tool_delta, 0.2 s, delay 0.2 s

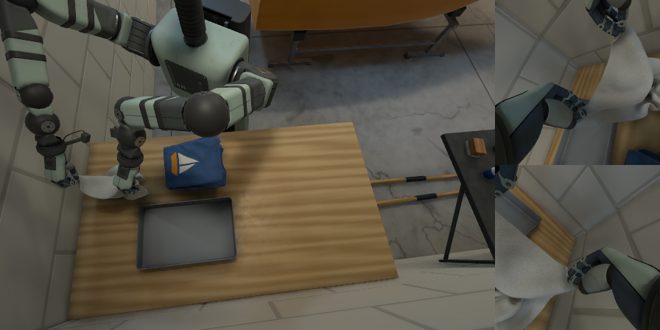R -518 739 224, 0 100 0, -16 0 -99, 0, tips 12 36 103, 18 45 105, 3 47 105, -10 42 102. L -340 741 211, -1 100 1, 46 0 89, 0, tips 13 -38 102, 18 -49 104, 3 -50 104, -11 -47 102. Base. Camera 982, 3 94 35, 100 -3 0

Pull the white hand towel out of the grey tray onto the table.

R499501450t502511495i498493497m501496498r500500500 L500500449500500499500t501492497i499507497m500501500r500500500 B500500500
